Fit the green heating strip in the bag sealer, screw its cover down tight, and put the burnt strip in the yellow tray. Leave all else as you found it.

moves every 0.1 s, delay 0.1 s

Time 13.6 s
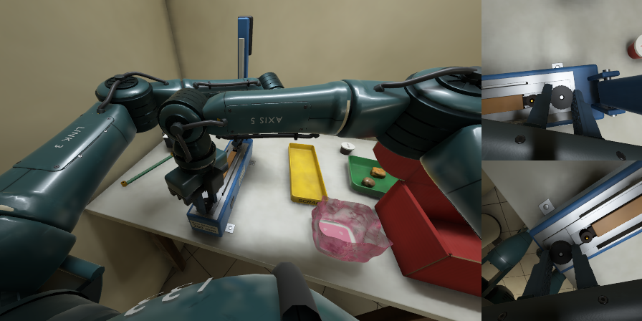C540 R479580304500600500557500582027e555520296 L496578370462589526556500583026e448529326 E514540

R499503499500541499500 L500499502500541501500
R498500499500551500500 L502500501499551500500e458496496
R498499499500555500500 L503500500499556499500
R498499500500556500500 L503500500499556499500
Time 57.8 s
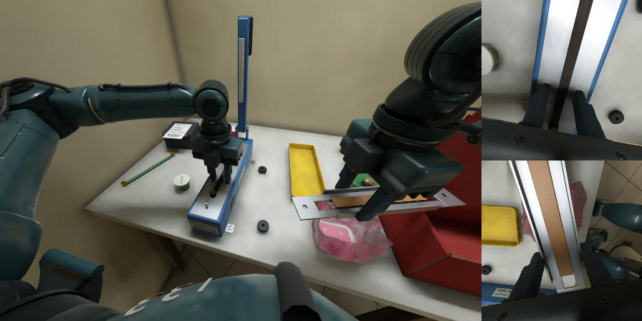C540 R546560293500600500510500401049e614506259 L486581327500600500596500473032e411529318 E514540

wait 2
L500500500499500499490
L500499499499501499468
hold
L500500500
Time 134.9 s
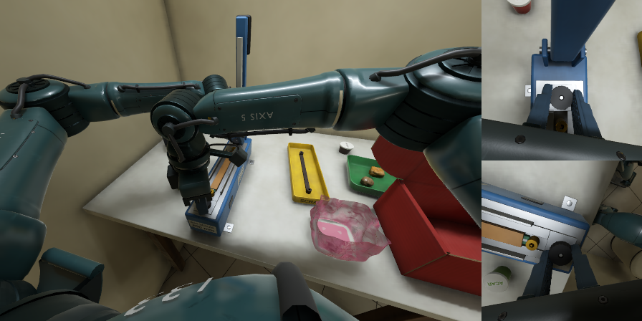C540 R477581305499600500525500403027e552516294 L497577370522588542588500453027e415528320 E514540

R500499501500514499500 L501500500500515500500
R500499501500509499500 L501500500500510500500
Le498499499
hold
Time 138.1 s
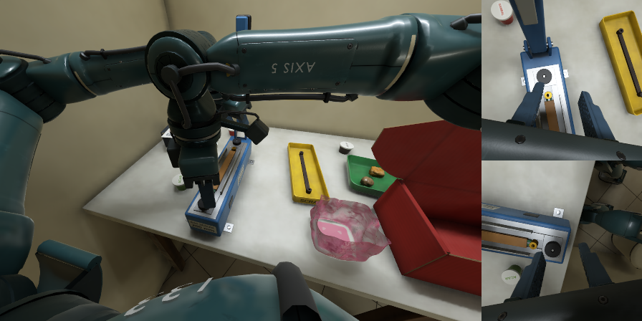C540 R484563300499600500520500402046e559507291 L499557358529588538580500440048e412520316 E514540

R519481487500483499500 L501493493
R516483489500485499500 L501498498500499500503
R511487492500489500500
R507492495499493500500
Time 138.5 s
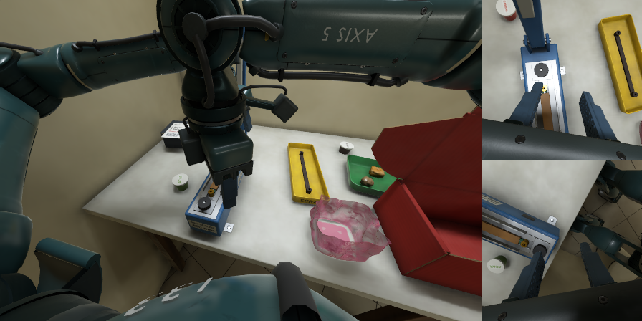C540 R492555295500600500543501410049e567505289 L499554355527588540582500443051e412518316 E514540

R504497498 L500500500
R501499500500499499500
R500500500
R500500500500500500500
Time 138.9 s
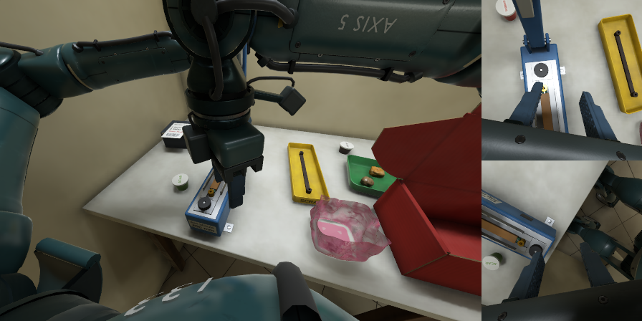C540 R493554294500600500547500412049e569505288 L499554355527588539582500443051e412518316 E514540

hold
hold
hold
hold
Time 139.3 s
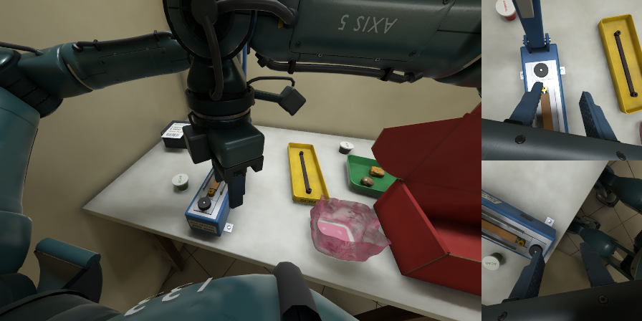C540 R493554294500600500547500412049e569505288 L500554355527588539582500443051e412518316 E514540

hold
hold
hold
hold
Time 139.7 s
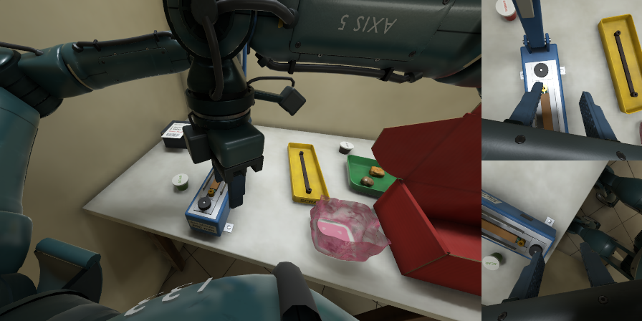C540 R493554294500600500547500412049e569505288 L500554355527588539582500443051e412518316 E514540

hold
hold
hold
hold
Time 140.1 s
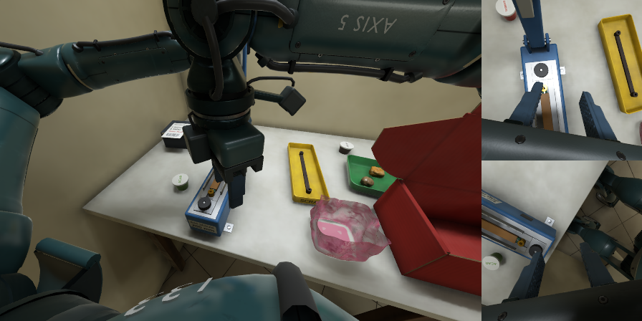C540 R493554294500600500547500412049e569505288 L500554355527588539582500443051e412518316 E514540

done
